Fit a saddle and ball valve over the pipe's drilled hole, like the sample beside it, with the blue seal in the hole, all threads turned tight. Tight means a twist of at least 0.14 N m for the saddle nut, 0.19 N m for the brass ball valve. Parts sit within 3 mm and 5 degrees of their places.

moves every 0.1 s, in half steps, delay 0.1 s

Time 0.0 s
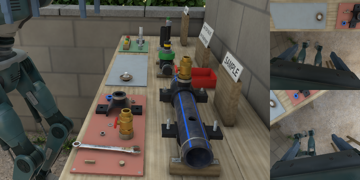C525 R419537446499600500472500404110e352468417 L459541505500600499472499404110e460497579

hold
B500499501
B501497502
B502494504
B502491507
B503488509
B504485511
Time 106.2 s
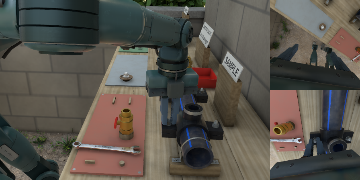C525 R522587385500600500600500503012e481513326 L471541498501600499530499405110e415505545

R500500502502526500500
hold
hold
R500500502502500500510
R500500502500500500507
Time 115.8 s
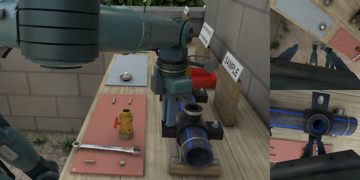C525 R522587385500600500532500405013e481517325 L471541498501600499530499405110e415505545

R500500500500508500500
R500500500500548500500
R500500500500590500500e500492502
R500502500500610500500
R500502500500614500500
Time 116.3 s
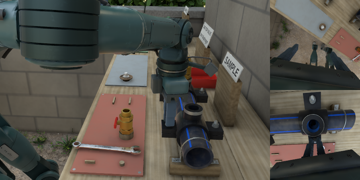C525 R522587385500600500501500400012e481516325 L471541498501600499530499405110e415505545

R500502500502616500500
R500502500502618500500
R500502500502618500500e500492502
R500500500502616500500
R500500500502616500500
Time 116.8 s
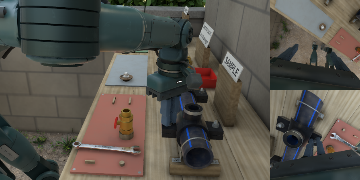C525 R522587385500600499420500441012e481516325 L471541498501600499530499405110e415505545

R500500500502616500500
R500500500502616500500
R500500500502616500500e500498500
R500500500502616500500
R500502500502616500500
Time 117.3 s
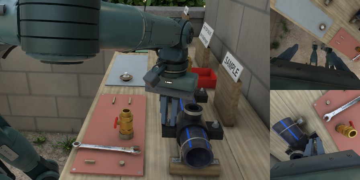C525 R522587385500600500413500550012e481515325 L471541498501600499530499405110e415505545

R500502500500616500500e500494502
R500502500500616500500
R500502500500616500500
R500502500502612500500
R500500500502590500500e500492502
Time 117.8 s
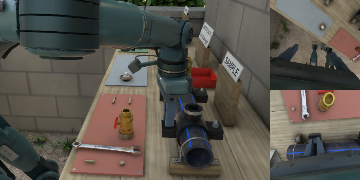C525 R522587385500600500501500600012e481514326 L471541498501600499530499405110e415505545

R500500500502566500500
R500500500500554500500
R500500500500550500500
R500500500502550502500
R500500500502548502500
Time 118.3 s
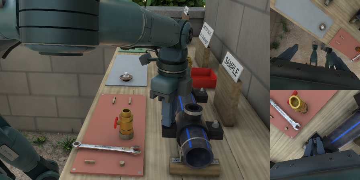C525 R522587385500600500560500580012e481513326 L471541498501600499530499405110e415505545

R500500500500532500500
hold
hold
hold
R500500500500502500510
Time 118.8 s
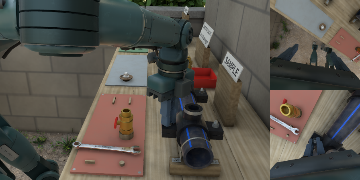C525 R522587385500600500576500565012e481514326 L471541498501600499530499405110e415505545

R500500500500502500507
hold
hold
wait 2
R500488500500496500500
R500474500500488500500
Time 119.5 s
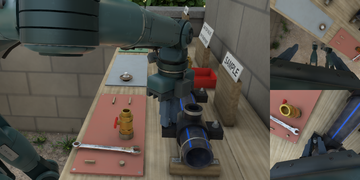C525 R522587385500600500577500564019e481513326 L471541498501600499530499405110e415505545

R500468500500462500500
R500468500500436500526
R498468500500420500500
R496468503500412500500e498488500
R492472503498410500500e498488500
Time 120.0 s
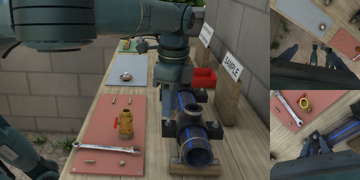C525 R522580385500600500544500590029e480512325 L471541498501600499530499405110e415505545

R489474506498410500500e498488500
R481480507500410500500
R477486510500408500500
R473494510500408500500
R474500512500410500500
